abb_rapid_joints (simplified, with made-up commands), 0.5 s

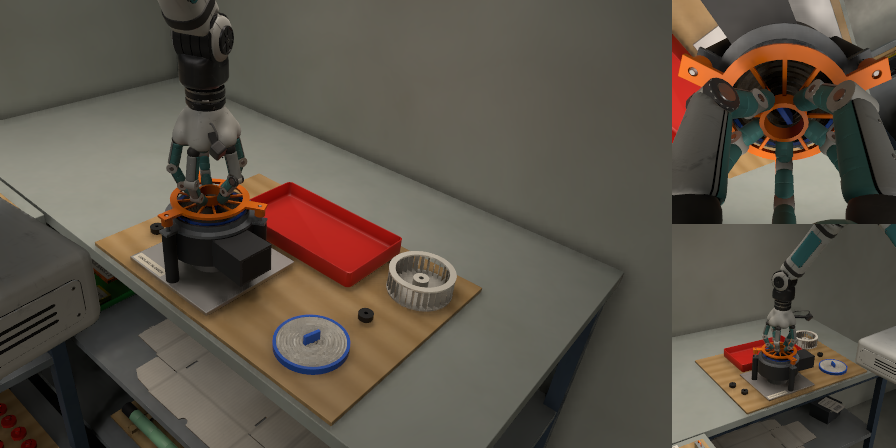R joints -17 37 109 0 34 -73, 542 152 160, 0 0 -100, -1 100 0, 38, tips 0 -27 146, 26 -8 146, 16 22 145, -16 22 146, -25 -8 146. Torso joints 849. Base. Camera -59 -485 652, 71 46 -53, 58 -81 7
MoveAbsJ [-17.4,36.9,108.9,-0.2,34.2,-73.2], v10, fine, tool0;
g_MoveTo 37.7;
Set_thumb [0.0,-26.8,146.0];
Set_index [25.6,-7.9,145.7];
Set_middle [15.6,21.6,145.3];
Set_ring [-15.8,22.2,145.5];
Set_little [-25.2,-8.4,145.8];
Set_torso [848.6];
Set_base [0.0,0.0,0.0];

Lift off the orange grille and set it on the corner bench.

MoveAbsJ [-19.9,32.2,107.2,-0.2,40.6,-70.7], v150, fine, tool0;
g_MoveTo 23.3;
Set_thumb [0.0,-15.0,140.4];
Set_index [8.9,-2.8,137.2];
Set_middle [6.6,8.6,138.4];
Set_ring [-5.8,7.5,136.9];
Set_little [-8.5,-2.5,137.1];
